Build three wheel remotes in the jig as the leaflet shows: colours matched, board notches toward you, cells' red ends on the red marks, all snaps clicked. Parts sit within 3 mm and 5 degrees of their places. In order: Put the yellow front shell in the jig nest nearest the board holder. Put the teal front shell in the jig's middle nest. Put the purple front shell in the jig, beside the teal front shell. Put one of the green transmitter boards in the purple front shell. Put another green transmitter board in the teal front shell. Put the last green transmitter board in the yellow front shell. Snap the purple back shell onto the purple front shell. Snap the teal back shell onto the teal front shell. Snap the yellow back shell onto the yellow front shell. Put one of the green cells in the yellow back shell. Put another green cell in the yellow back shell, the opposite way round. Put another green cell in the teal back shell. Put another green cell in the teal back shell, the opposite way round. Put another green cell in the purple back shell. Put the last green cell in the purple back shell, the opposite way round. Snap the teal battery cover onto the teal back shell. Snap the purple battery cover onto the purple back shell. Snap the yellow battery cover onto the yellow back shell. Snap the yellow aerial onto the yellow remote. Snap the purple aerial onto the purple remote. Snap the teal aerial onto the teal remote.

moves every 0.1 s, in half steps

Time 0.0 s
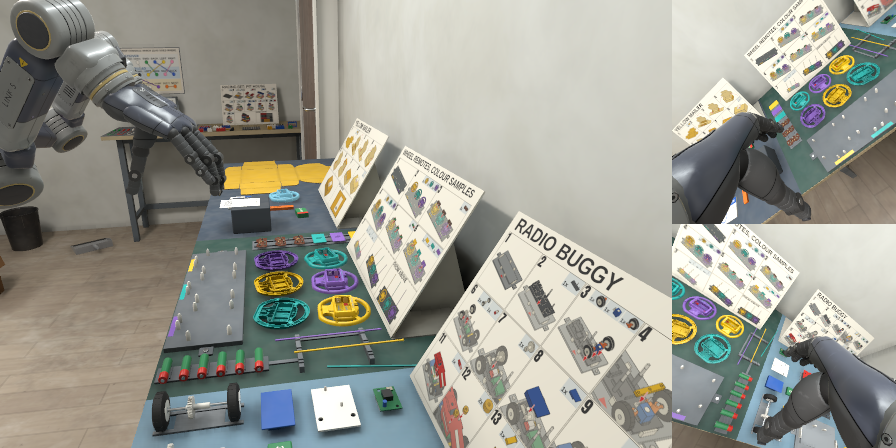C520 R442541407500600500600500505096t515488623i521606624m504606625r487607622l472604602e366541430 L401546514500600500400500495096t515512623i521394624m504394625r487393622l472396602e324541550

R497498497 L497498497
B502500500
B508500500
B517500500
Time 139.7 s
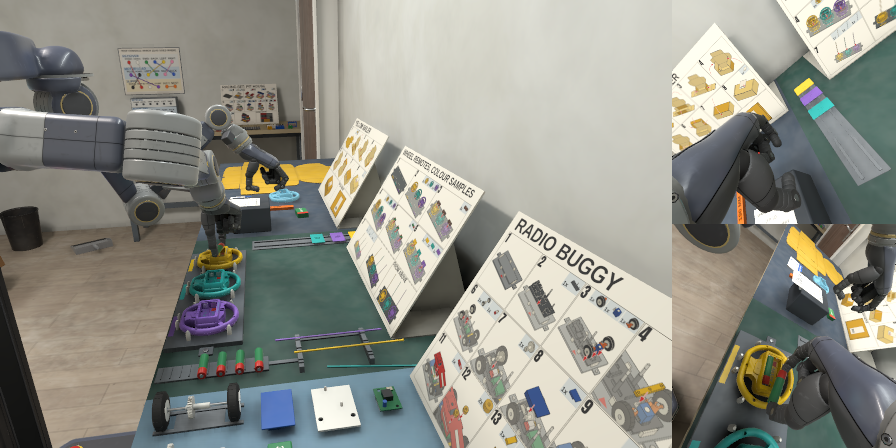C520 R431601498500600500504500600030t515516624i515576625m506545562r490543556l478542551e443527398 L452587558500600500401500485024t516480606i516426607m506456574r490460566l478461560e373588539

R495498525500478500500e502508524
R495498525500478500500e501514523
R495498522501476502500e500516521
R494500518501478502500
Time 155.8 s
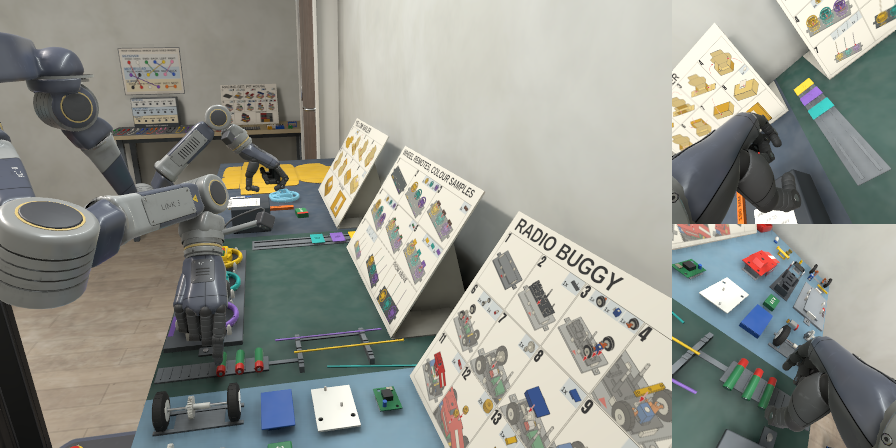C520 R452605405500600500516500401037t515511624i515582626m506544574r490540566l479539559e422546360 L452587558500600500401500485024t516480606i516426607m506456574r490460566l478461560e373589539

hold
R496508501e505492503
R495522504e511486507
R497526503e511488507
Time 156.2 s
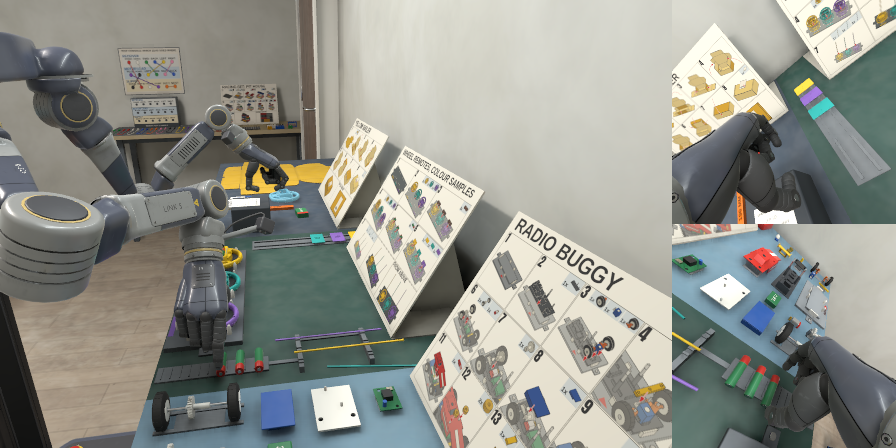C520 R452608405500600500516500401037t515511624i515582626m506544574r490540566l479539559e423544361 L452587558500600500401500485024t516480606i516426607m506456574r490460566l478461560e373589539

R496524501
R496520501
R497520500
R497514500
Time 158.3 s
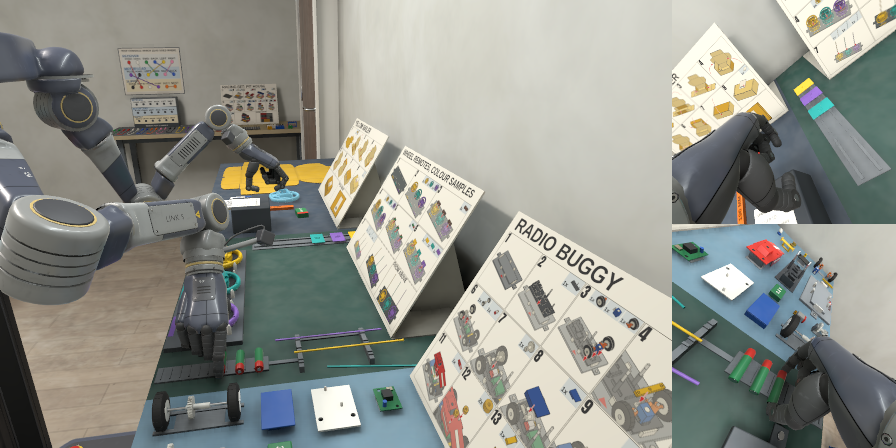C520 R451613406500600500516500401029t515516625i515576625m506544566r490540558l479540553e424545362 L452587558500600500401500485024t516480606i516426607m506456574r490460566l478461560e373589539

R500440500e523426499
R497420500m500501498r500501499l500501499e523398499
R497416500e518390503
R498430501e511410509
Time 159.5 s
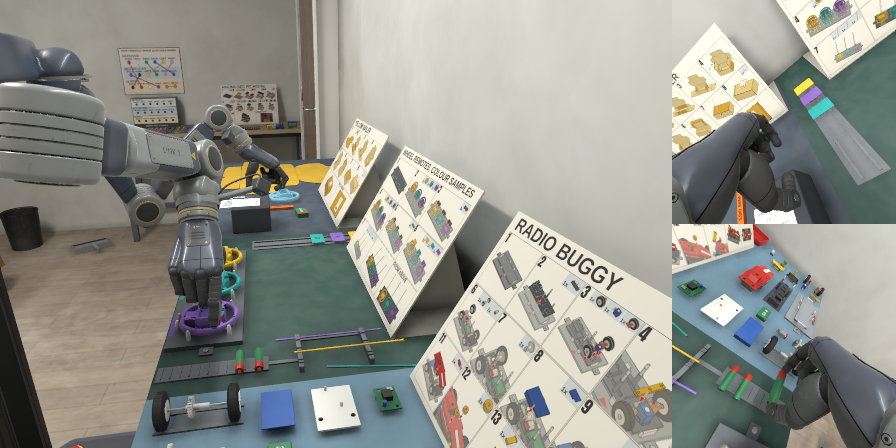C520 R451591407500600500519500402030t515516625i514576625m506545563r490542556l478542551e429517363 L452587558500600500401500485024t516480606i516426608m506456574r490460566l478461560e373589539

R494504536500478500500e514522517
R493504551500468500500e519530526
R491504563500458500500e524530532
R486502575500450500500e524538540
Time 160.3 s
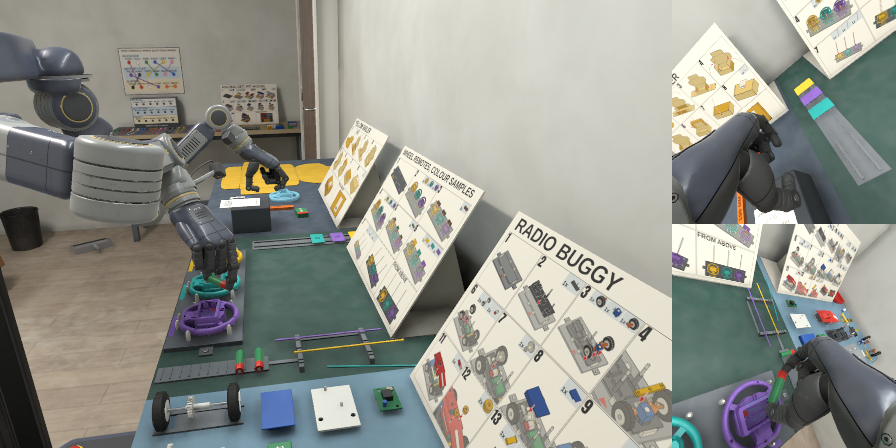C520 R445592437500600500581500442030t515516625i514576625m506545563r490542556l478542551e437531377 L452588558500600500401500485024t516480606i516426607m506456574r490460566l478461560e373589539

R476490568500436500500e502544514
R477488559500438500500e494548508
R477486554503438500500e486548496
R481486548503440500500e481550490
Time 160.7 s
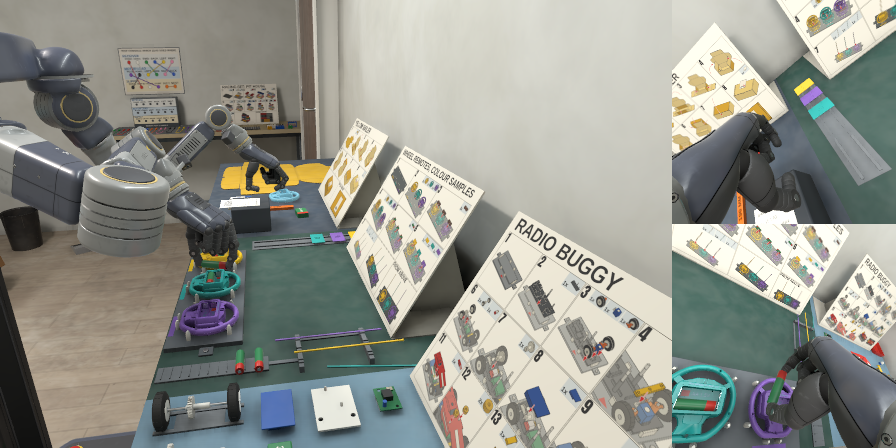C520 R441589450499600500599501485030t515516625i514576625m506545563r490542556l478542551e436541379 L452587558500600500401500485024t516480606i516426607m506456574r490460566l478461560e373589539

R481488542500444500500e478558493
R483488538500446500500e472562492
R485488534502446499500e465562490
R485488531502446499500e461564491
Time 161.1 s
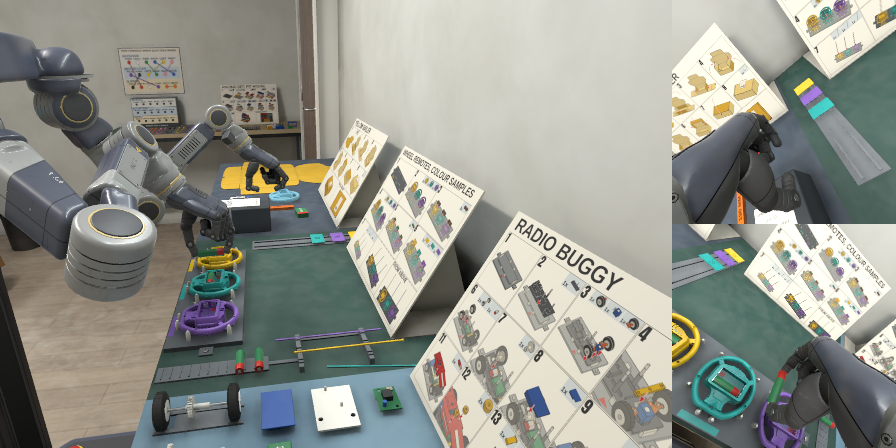C520 R438586459500600500596500526030t515516625i514576625m506545563r490542556l478542551e430554378 L452587558500600500401500485024t516480606i516426607m506456574r490460566l478461560e373589539

R486488527502448499500e457564499
R488490526500452500500e459566504
R488492523500452500500e457564511
R490492522500452500500e455562515
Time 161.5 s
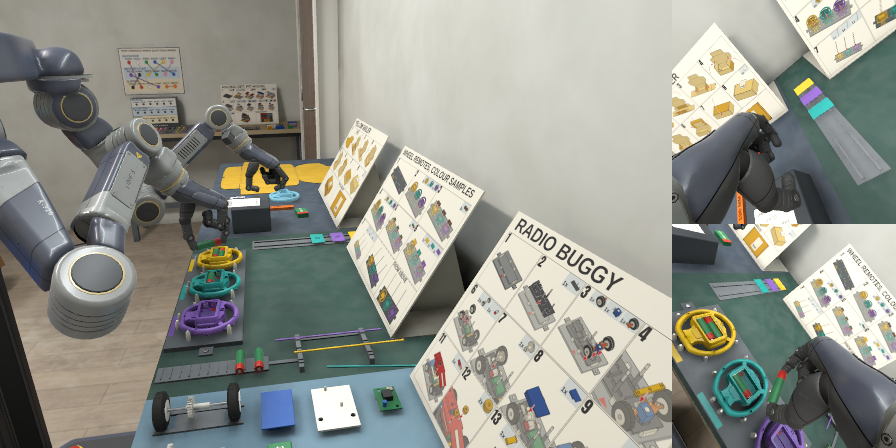C520 R435584464500600500580501559030t515516625i514576625m506545563r490542556l478542551e421568379 L452587558500600500401500485024t516480606i516426607m506456574r490460566l478461560e373589539

R493494519502454499500e456558522
R493496516502456499500e458552528
R495496515500456500500e463546534
R496498514500456500500e469538537
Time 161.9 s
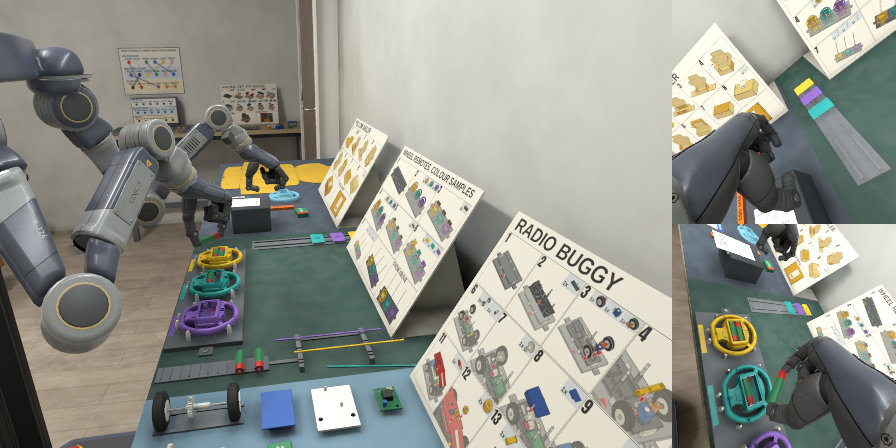C520 R434583468500600500556500583030t515516625i514576625m506545563r490542556l478542551e413579385 L452587558500600500401500485024t516480606i516426608m506456574r490460566l478461560e373589539

R496502511500456500500e472534537
R498504510500456500500e477528538
R499506508502458499500e481522537
R500508506502460499500e483518536
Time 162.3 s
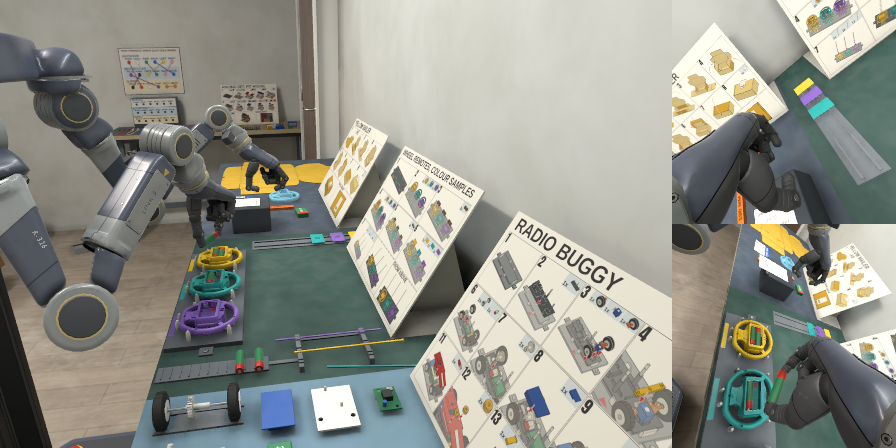C520 R434585471500600500527500596030t515516625i514576625m506545563r490542556l478542551e407585393 L452588558500600500401500485024t516480606i516426607m506456574r490460566l478461560e373589539

R500510506500462500500e487514534
R501512504500466500500t500516497r500501499e492510531
R501514502499470498500e492508528
R502512499499472498500e494506524
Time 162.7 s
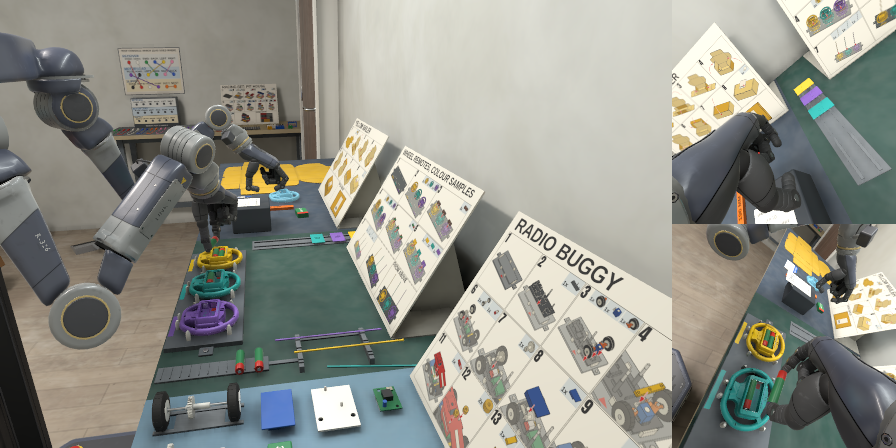C520 R435588471500600500503500600030t514516624i514576625m506545563r490543556l478542551e405588400 L452587558500600500401500485024t516480606i516426607m506456574r490460566l478461560e373589539

R500512497500474500500e494504518
R499514498500480500500e495504515
R500512500502484499500e495504512
R500508497500488500500e498502510
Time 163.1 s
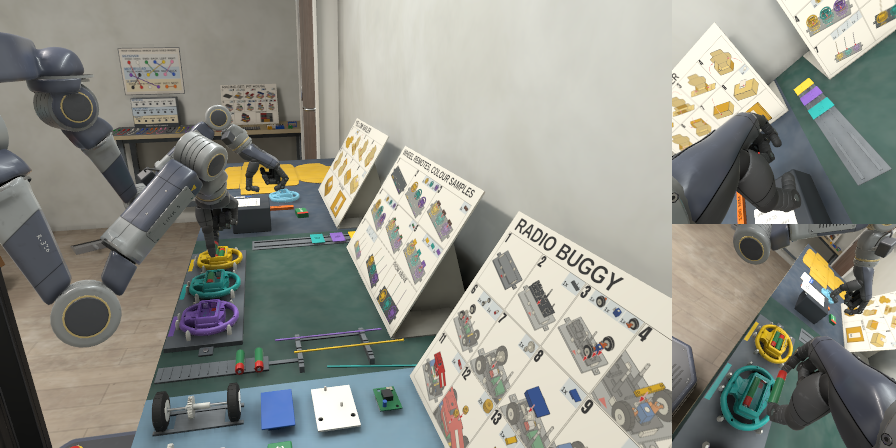C520 R435590471500600500488500599030t514516624i514576625m506545563r490543556l478542551e403589403 L452588558500600500401500485024t516480606i516426607m506456574r490460566l478461560e373589539

R499504496500492500500e500500506
R499502498e500500503
hold
R499498498500500500500
hold
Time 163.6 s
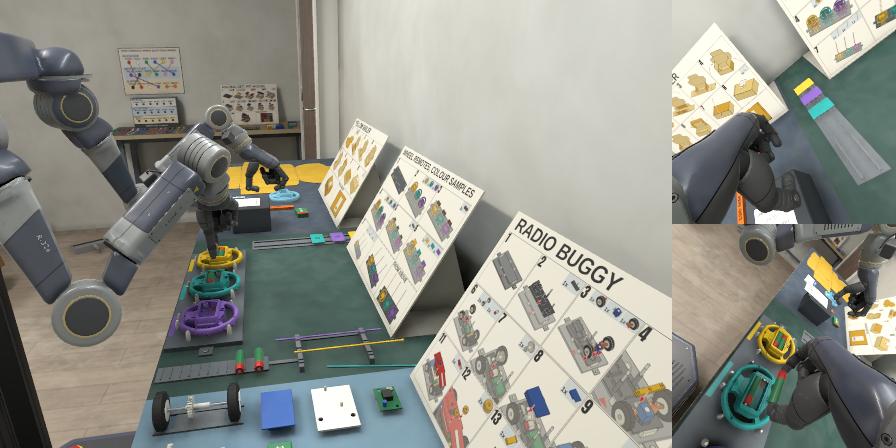C520 R435591471500600500485500599030t514516624i514576625m506545563r490543556l478542551e403589404 L452587558500600500401500485024t516480606i516426607m506456574r490460566l478461560e373589539

hold
R499524498
R496546498
R496548498
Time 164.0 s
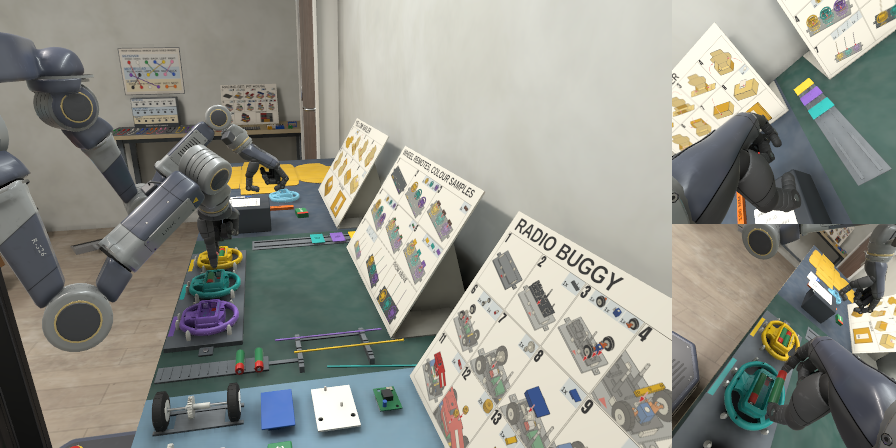C520 R435597471500600500485500599030t514516624i514576625m506545563r490543556l478542551e400591403 L452587558500600500401500485024t516480606i516426607m506456574r490460566l478461560e373589539

R499538498
R499524498
hold
hold
hold
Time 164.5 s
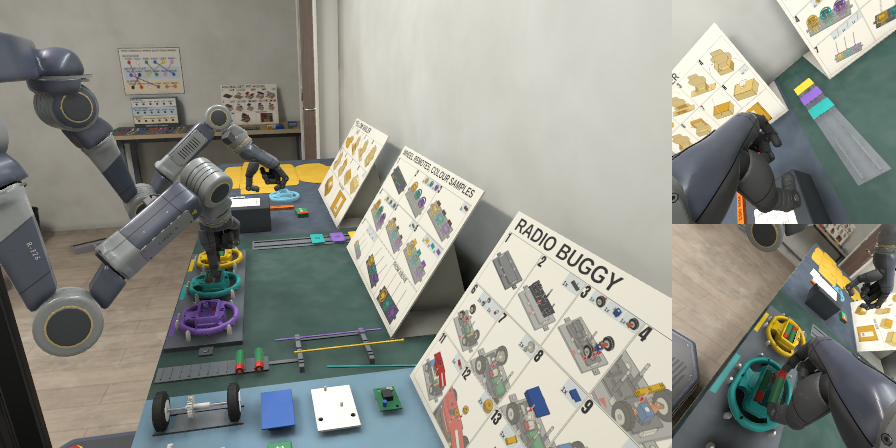C520 R435602471500600500485500599030t514516624i514576625m506545563r490543556l478542551e396592403 L452587558500600500401500485024t516480606i516426607m506456574r490460566l478461560e373589539

R500504497
R502510496500498500500
R500512497
R499510498t501512498i501489498
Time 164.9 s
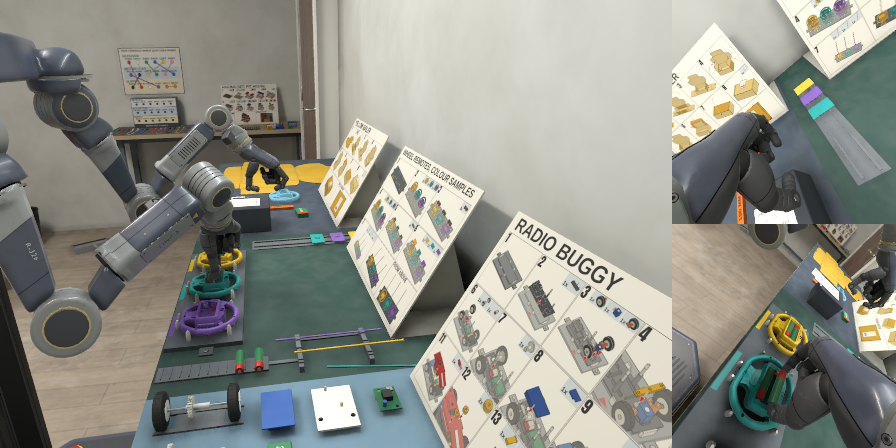C520 R436604471500600500484500599030t514516624i514576625m506545563r490543556l478542551e395593403 L452587558500600500401500485024t516480606i516426607m506456574r490460566l478461560e373589539

R499506498t500504500i500496500
Rt500499500i500501500
Rt500498500i500502500
Rt500497500i500503500
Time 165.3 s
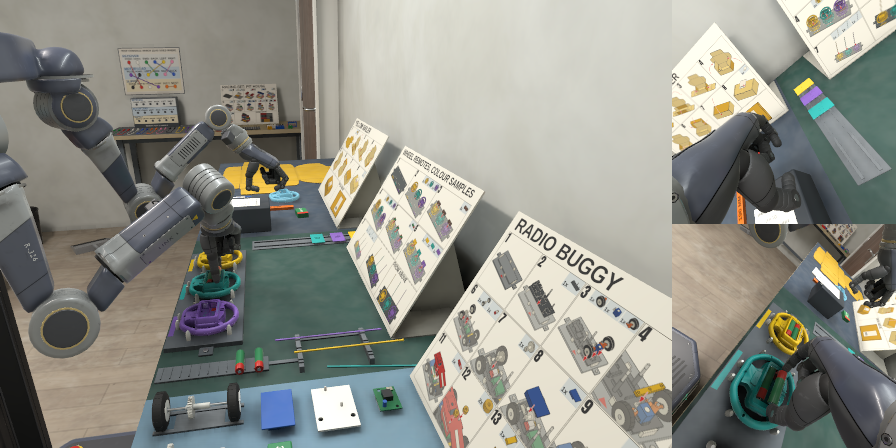C520 R436604471500600500484500599033t514514624i514578625m506545563r490543556l478542551e395593403 L452587558500600500401500485024t516480606i516426607m506456574r490460566l478461560e373589539

Rt500496500i500504500
Rt500497500m500499502r500499501l500499501
Rt501499500i501502500m500499506r500499502l500499504
Rm500498507r500498506l500499503
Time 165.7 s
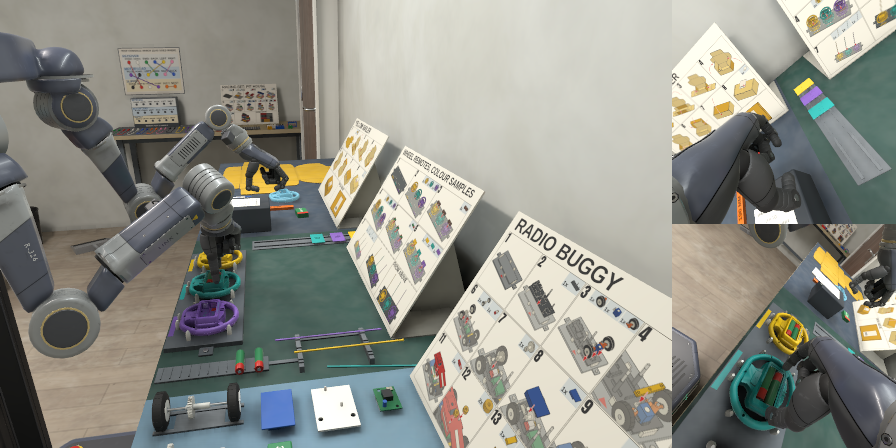C520 R436604471500600500484500599037t515511624i515582626m506544567r490542558l478541554e395593403 L452587558500600500401500485024t516480606i516426607m506456574r490460566l478461560e373589539

Rm500499507r500499504l501499505
Rt500501500m500500505l501499504
Rm500501504r500500502l501499504
hold
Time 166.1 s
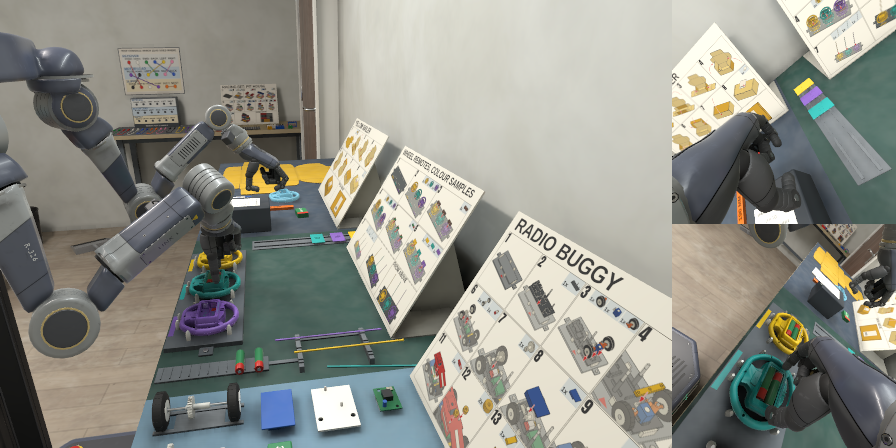C520 R436604471500600500484500599036t515512624i515582626m506544573r490541562l479539558e395593403 L452587558500600500401500485024t516480606i516426607m506456574r490460566l478461560e373589539

R499498496r500500502
R502488487r500500502
R506480474502502499500r500500502
R515484450r500500502
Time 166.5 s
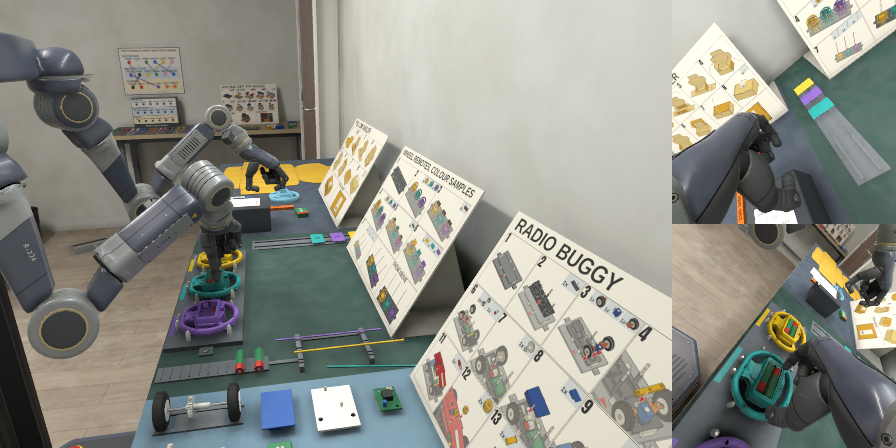C520 R437602467501600500485500599036t515512624i515582626m506544574r490540565l479539559e395593402 L452588558500600500401500485024t516480606i516426607m506456574r490460566l478461560e373589539

R523492428r500500502
R528498413
R530498406
R530498403
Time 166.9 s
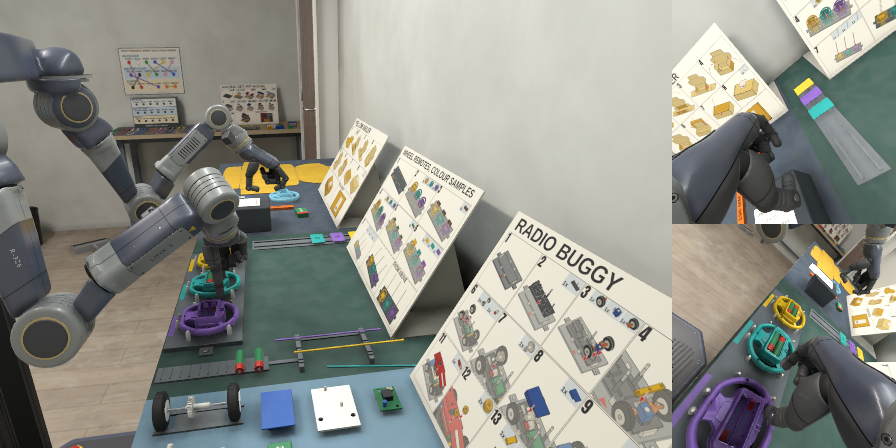C520 R444601448501600501485499599036t515512624i515582626m506544574r490540566l479539559e393593398 L452587558500600500401500485024t516480606i516426607m506456574r490460566l478461560e373589539

R532498405
R532498405e516488463
R532498405e519480445
R533498403e517474430
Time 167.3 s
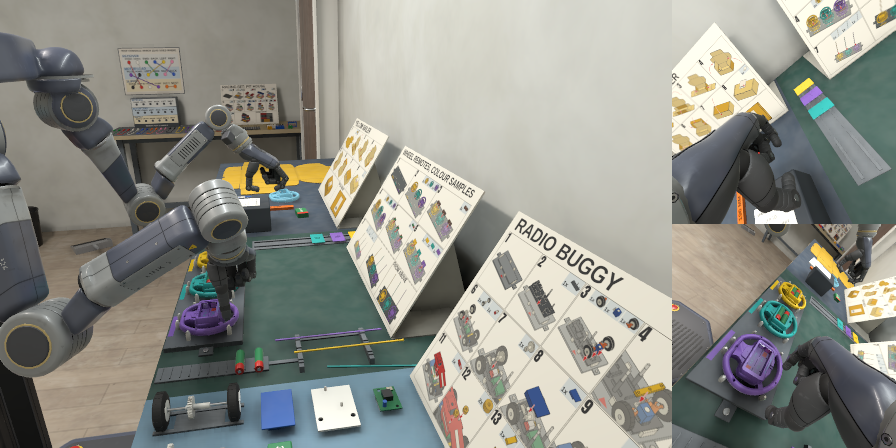C520 R451601428500600501485499599036t515512624i515582626m506544574r490540566l479539559e396591390 L452587558500600500401500485024t516480606i516426608m506456574r490460566l478461560e373589539

R532500405e514468425
R528506410e510468428
R525514421e505470438
R517518443e502476453
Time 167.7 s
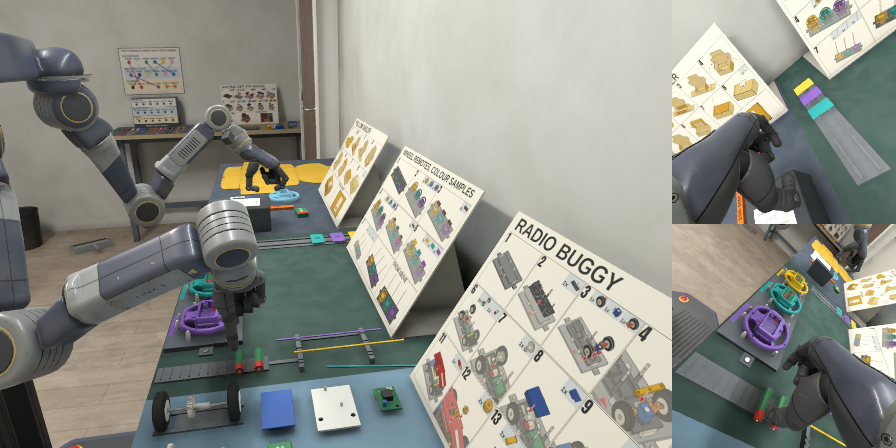C520 R457603409500600501485499599036t515512624i515582626m506544574r490540566l479539559e397584375 L452587558500600500401500485024t516480606i516426607m506456574r490460566l478461560e373589539

R511518464e498482467
R506510482e500488482
hold
hold
hold
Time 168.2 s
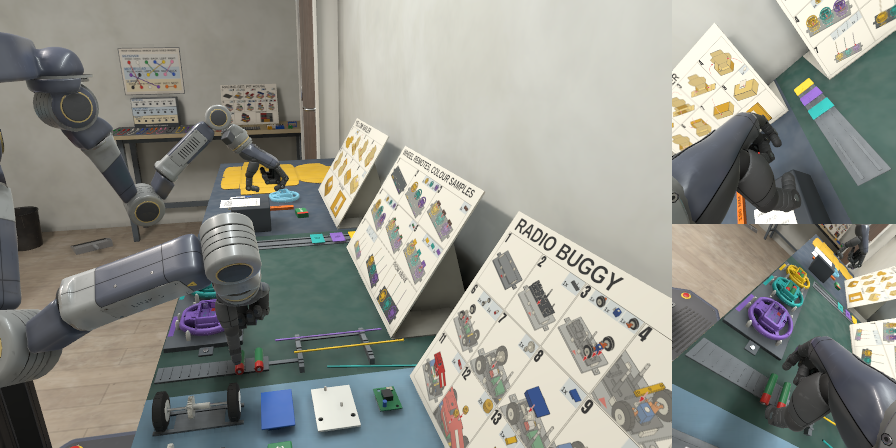C520 R459605406500600501485500599036t515512624i515582626m506544574r490540566l479539559e397582371 L452587558500600500401500485024t516480606i516426607m506456574r490460566l478461560e373589539

R497500500
R497502500
R497512503500498500500e500496494
R498524504498496501500e498494488
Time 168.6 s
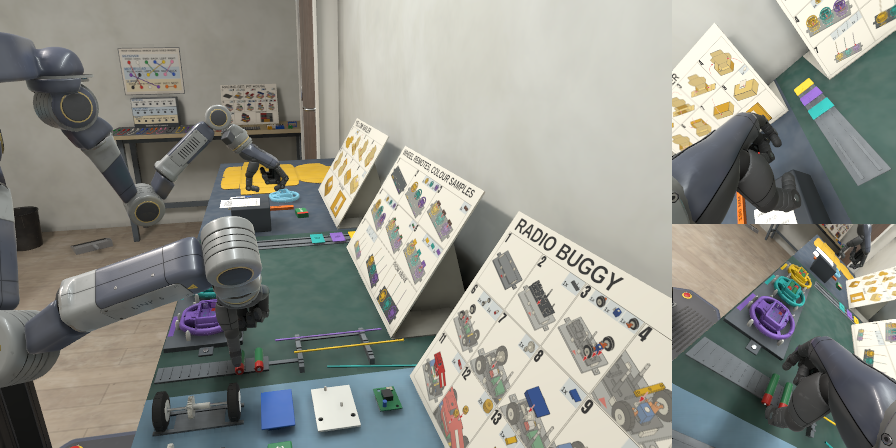C520 R458607406500600500484500599036t515512624i515582626m506544574r490540566l479539559e396582370 L452587558500600500401500485024t516480606i516426607m506456574r490460566l478461560e373589539

R500526503e498496491
R498522501
R498520501
R497518500
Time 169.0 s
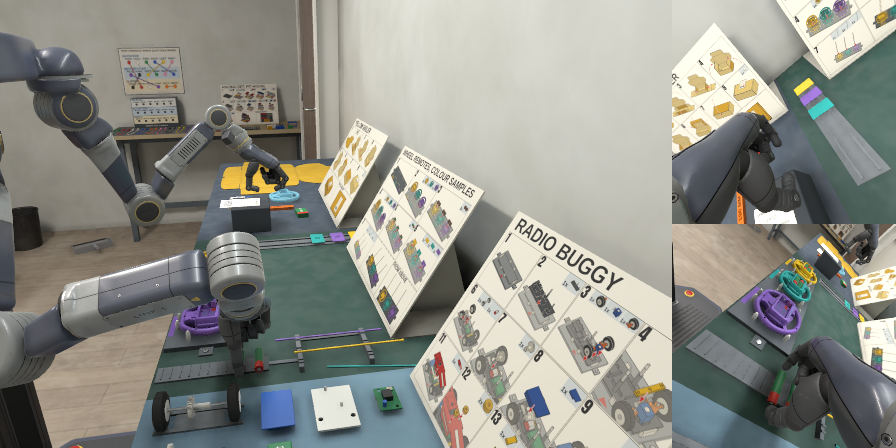C520 R459612406500600500483500599036t515512624i515582626m506544574r490540566l479539559e395582370 L452587558500600500401500485024t516480606i516426607m506456574r490460566l478461560e373589539

R497510500
hold
R498500501
Rt500505500i500495500
hold
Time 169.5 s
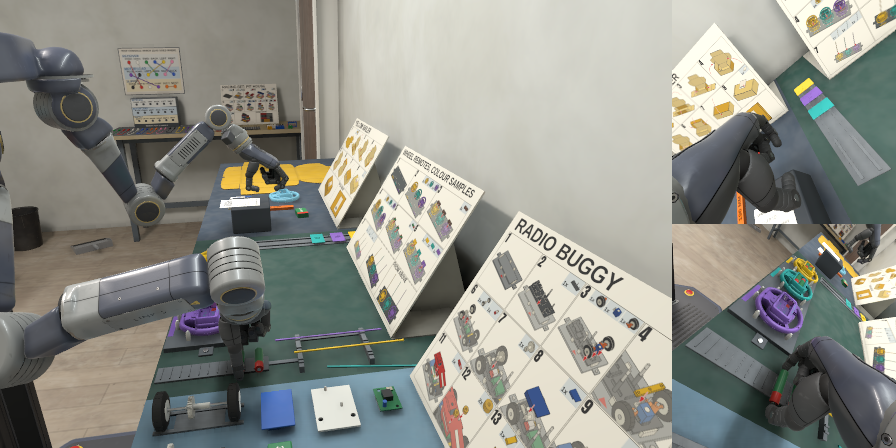C520 R459613407500600500483500599033t515514624i515579626m506544574r490540566l479539559e395582370 L452587558500600500401500485024t516480606i516426608m506456574r490460566l478461560e373589539

Ri500495500
Rt501500500i500499500
Rt500505499i500494499m500500499r500500499
Rt501511498i501489498m500500497r500500497l500500498
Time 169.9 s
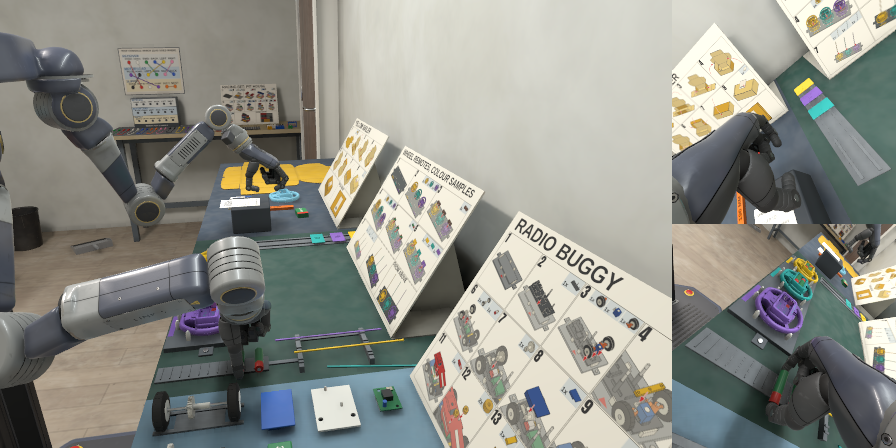C520 R459613407500600500483500599030t515515624i515577625m506544573r490540566l479539559e395582370 L452587558500600500401500485024t516480606i516426607m506456574r490460566l478461560e373589539

Rt501515498i502486498l501500497
Rm500500497r500500497
Rt500515498i501485498m500500497r500500497l501501497
Rm500500497r500500497
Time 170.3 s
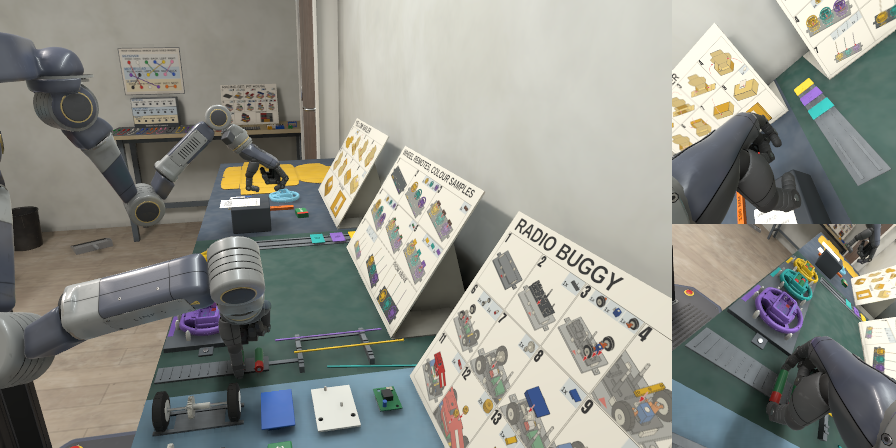C520 R459613407500600500483500599029t515516624i515577625m506544569r490540561l479540555e395582370 L452587558500600500401500485024t516480606i516426607m506456574r490460566l478461560e373589539

Rm500500497r500500497l500500498
Rt501515498m500500497r500500497l500500498
hold
R497494500m500500497r500501498l500501498
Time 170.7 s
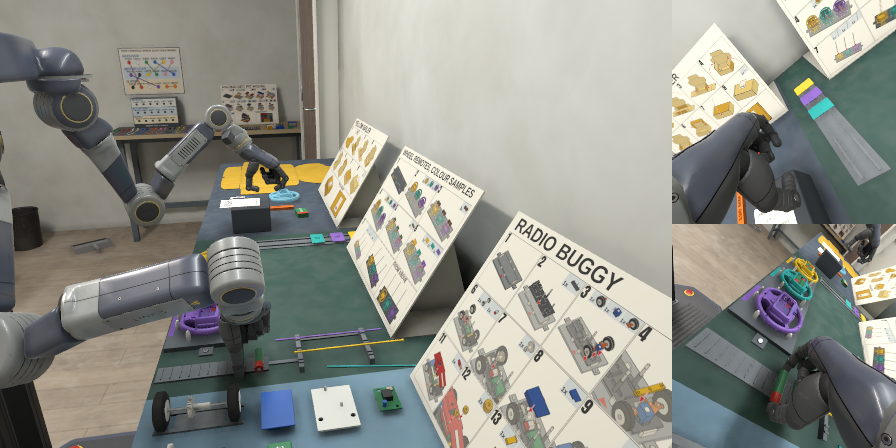C520 R459613407500600500483500599029t515516624i515577625m506544566r490540558l479540553e395582370 L452587558500600500401500485024t516480606i516426607m506456574r490460566l478461560e373589539

R497484500
R497472503
R494460505m500501498r500501499l500501499e511488488
R483454520e504484480
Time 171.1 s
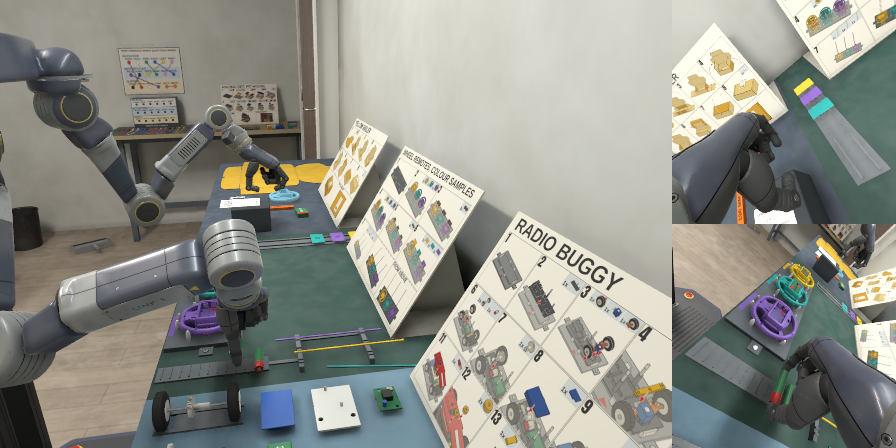C520 R458607408500600500483500599029t515516624i515577625m506545563r490542557l478541551e396581369 L452587558500600500401500485024t516480606i516426607m506456574r490460566l478461560e373589539

R467454544500502500500e496486480
R451468566r499501499e487498490
R441486579500502500500e479518510
R438498584e478528527
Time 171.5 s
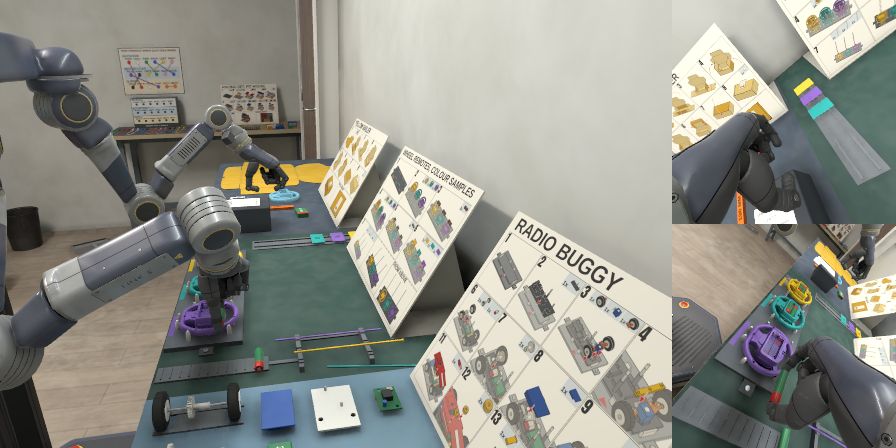C520 R447601422500600499485501599029t515516624i515577625m506545562r490542556l478542551e393581367 L452587558500600500401500485024t516480606i516426607m506456574r490460566l478461560e373589539

R440500580501502502500e479528531
R449500567
R462500551
R476500531502502499500
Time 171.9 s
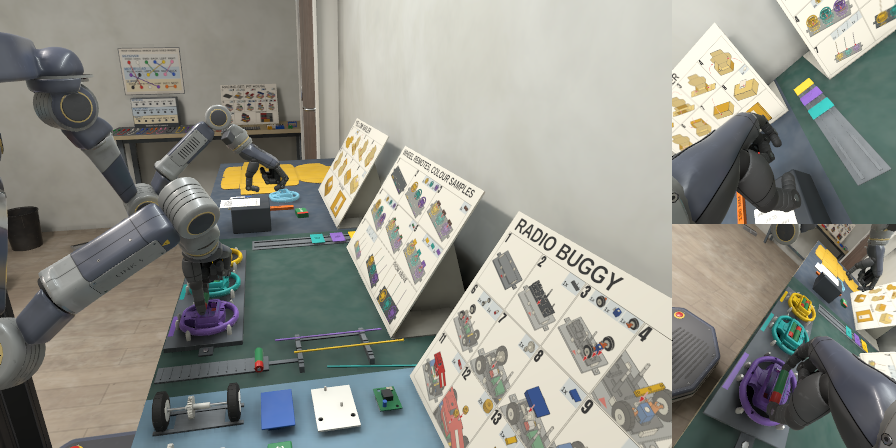C520 R437602436500600500486500599029t515516624i515577625m506545562r490542556l478542551e390586373 L452587558500600500401500485024t516480606i516426607m506456574r490460566l478461560e373589539

R489500512
hold
hold
R497504500500498500500
R496510501500496500500
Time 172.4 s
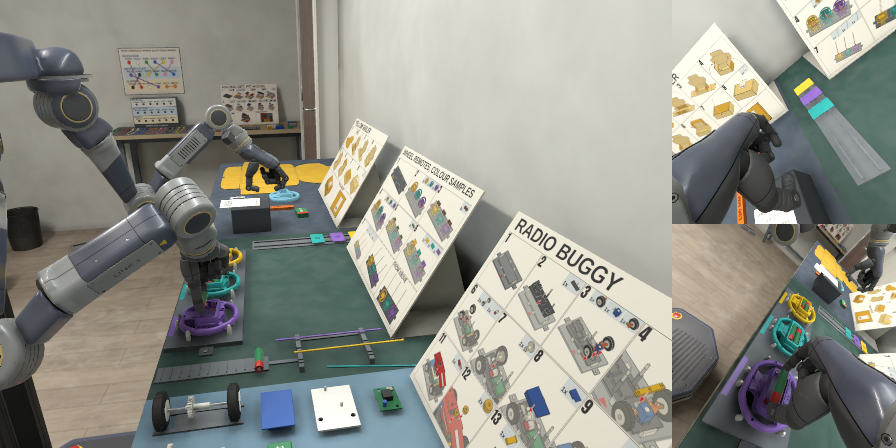C520 R437602436500600500486500599029t515516624i515577625m506545562r490542556l478542551e388587374 L452587558500600500401500485024t516480606i516426607m506456574r490460566l478461560e373589539

R496512501
R497510500t501511498i502489498
R497506500t500504500i500496500
Rt500499500i500501500
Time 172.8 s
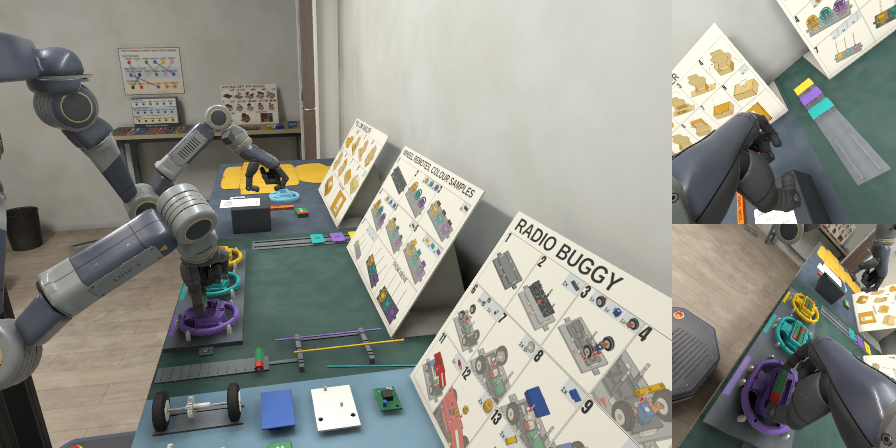C520 R436604437500600500485500599030t515516624i515577625m506545562r490542556l478542551e387588375 L452587558500600500401500485024t516480606i516426607m506456574r490460566l478461560e373589539

Rt500498500i499502500
Rt500497500i500503500
Rt500496500i500504500
Rt500497500m500500501r500500501l500500501
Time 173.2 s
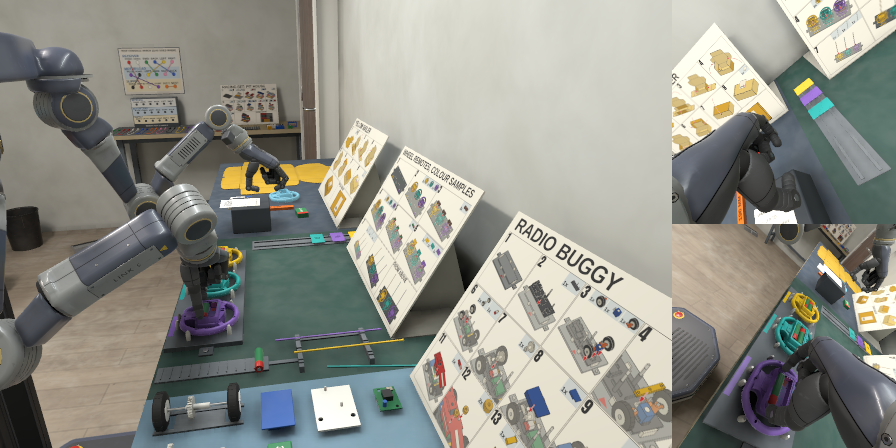C520 R436604437500600500485500599035t515513624i515580626m506545562r490542556l478542551e387588375 L452587558500600500401500485024t516480606i516426607m506456574r490460566l478461560e373589539

Rt500499500m500499505r500500503l501498503
Rm500499506r500499503l501498505
Rm500500506r500498506l500499503
Rm500500506l500500502
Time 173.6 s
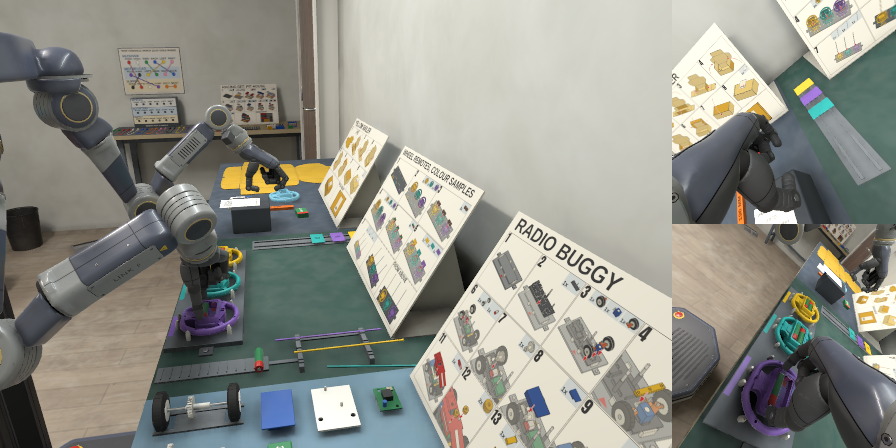C520 R436604437500600500485500599037t515511624i515582626m506544568r490541560l478540555e387588375 L452587558500600500401500485024t516480606i516426607m506456574r490460566l478461560e373589539

Ri500499500m500500505r500500504l500500502
Rr500500502
R499498498500502500500i501500500m500500502r500500502l500500502
R502488496500510500500r500500502
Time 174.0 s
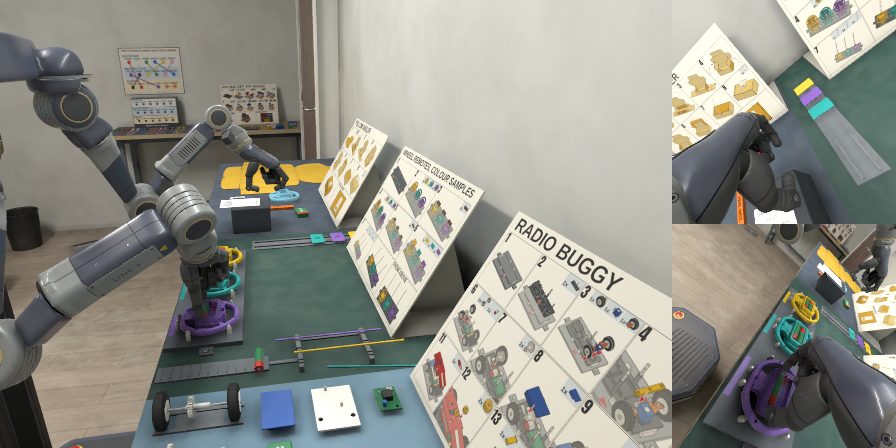C520 R436604437500600500485500599036t515511624i515582626m506544574r490540565l478540557e387588375 L452587558500600500401500485024t516480606i516426607m506456574r490460566l478461560e373589539

R506478492500522500500i500501500l501500502
R512484487500540500500r500500501
R519494479500560500500
R523498475500578500500l500499501
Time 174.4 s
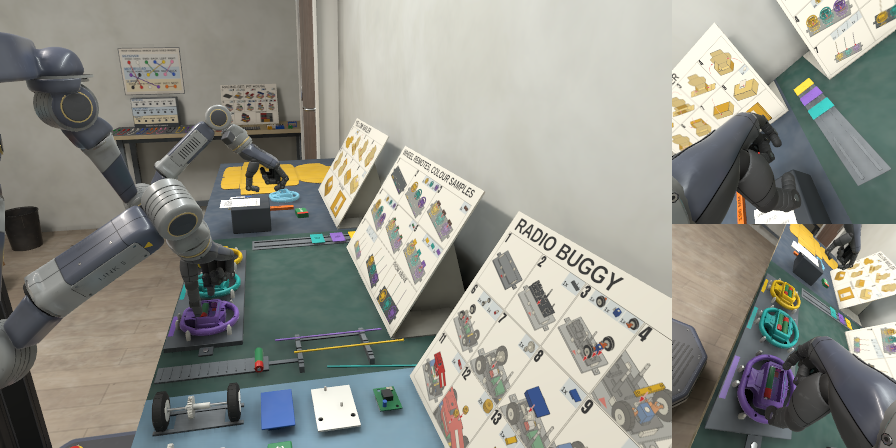C520 R439601434500600500515500599037t515511624i515582626m506544574r490540566l479540559e382590378 L452587558500600500401500485024t516480606i516426608m506456574r490460566l478461560e373589539

R526496472500586500500e444526548
R528496471499590498500e450524556
R529498470497592500500e458522565
R529498470499592498500e470516563
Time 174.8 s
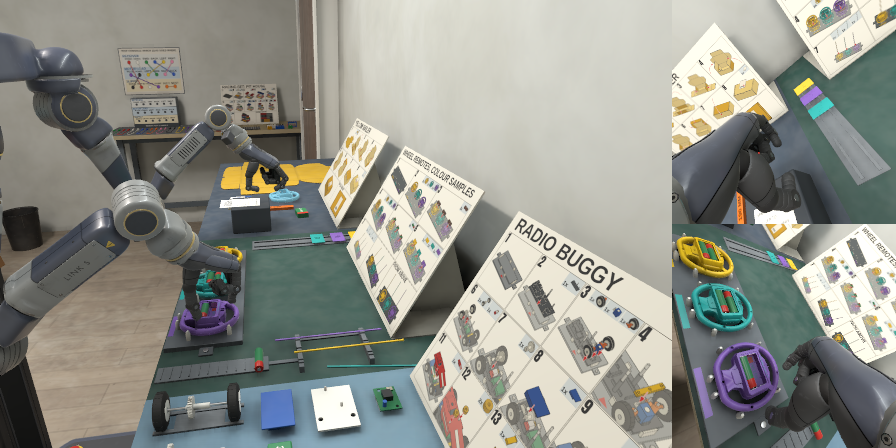C520 R446601428499600500573500568037t515511624i515582626m506544574r490540566l478539560e371596390 L452587558500600500401500485024t516480606i516426607m506456574r490460566l478461560e373589539

R529498470499590498500e481510548
R527498469497590500500
R527498469497592500500
R529500470497592500500
